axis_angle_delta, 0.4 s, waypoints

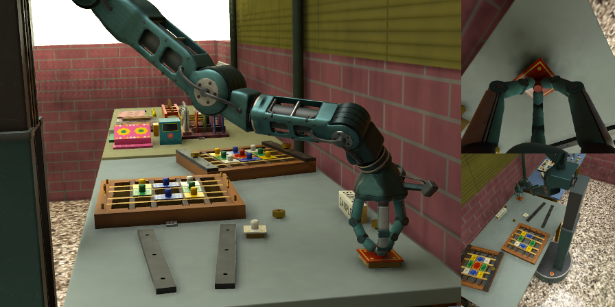R 565 -303 33, 0 -1 -100, -96 -27 0, 13, tips 0 -16 151, 13 7 150, -13 7 150. Base. Camera 104 -1409 438, 16 97 -19, 98 -17 -3

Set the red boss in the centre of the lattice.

position: -1.6 2.4 3.1; rotation: -0.01 -0.01 1.00 4.3; gripper: 0.0; thumb: 0.0 0.6 -0.3; index: -0.8 -0.4 -0.5; middle: 0.7 -0.4 -0.5
base: 0.0 0.0 0.0
